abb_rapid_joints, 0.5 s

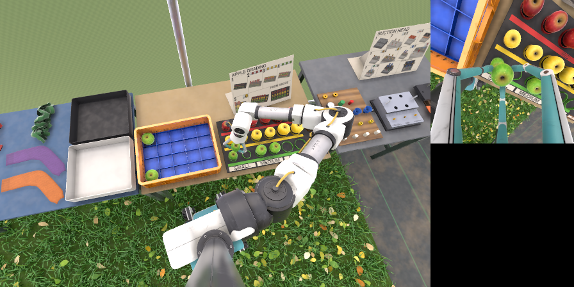R joints 70 71 -99 115 -110 67 -29, 358 -292 145, 0 0 -100, -21 -98 0, 47, tips 0 -30 198, 25 16 199, -26 16 199. Torso joints 494. Base. Camera 27 -32 1252, 33 -14 -93, -39 -92 0
MoveAbsJ [69.9,70.5,-99.3,114.8,-109.6,67.4,-29.0], vmax, fine, tool0;
g_MoveTo 47.1;
Set_thumb [0.0,-29.7,198.0];
Set_index [25.4,15.6,198.7];
Set_middle [-25.9,15.7,199.0];
Set_torso [493.5];
Set_base [0.0,0.0,0.0];

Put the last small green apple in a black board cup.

MoveAbsJ [62.6,76.5,-102.1,108.8,-111.9,56.2,-38.0], vmax, fine, tool0;
g_MoveTo 32.2;
Set_thumb [0.0,-5.2,191.2];
Set_index [-8.2,-2.8,185.7];
Set_middle [7.4,-4.4,186.2];
Set_base [-0.1,0.1,0.0];
